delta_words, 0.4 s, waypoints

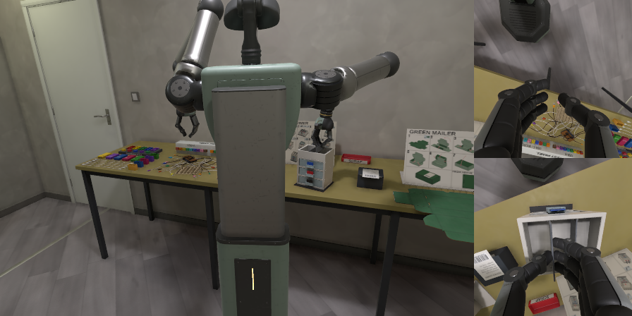R 415 433 1428, -9 99 8, -79 -11 60, 0, tips 0 -8 144, 23 7 146, 0 6 146, -23 6 146. L -250 324 1350, -1 100 1, -100 -1 9, 15, tips 0 17 144, 23 -15 146, 0 -16 146, -23 -15 146. Base. Camera 659, -1 32 95, 100 4 0

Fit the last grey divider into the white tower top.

R right 1 down 4 tipnear 1t500524486i500486493m500487493r500485492 L right 0 tipaway 0 open 1t500500500i500500500m500500500r500499500 B500500500
